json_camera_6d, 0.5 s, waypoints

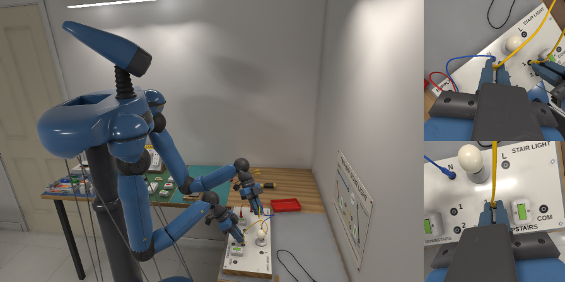R 124 426 1157, 58 79 18, -18 35 -92, 10. L 213 325 1213, 33 94 -12, -85 24 -48, 10. Base. Camera 888, -6 -93 -36
{"right": {"position": [0.124, 0.426, 1.157], "rotation": [0.793, -0.501, -0.348, -0.183, 0.348, -0.919], "gripper": 0.010}, "left": {"position": [0.213, 0.325, 1.213], "rotation": [0.417, -0.258, -0.872, -0.846, 0.240, -0.476], "gripper": 0.010}, "base": [0.000, 0.000, 0.000]}

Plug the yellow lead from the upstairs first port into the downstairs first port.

{"right": {"position": [0.124, 0.435, 1.159], "rotation": [0.802, -0.489, -0.344, -0.182, 0.348, -0.920], "gripper": 0.000}, "left": {"position": [0.213, 0.325, 1.213], "rotation": [0.417, -0.258, -0.872, -0.846, 0.240, -0.476], "gripper": 0.000}, "base": [0.000, 0.000, 0.000]}
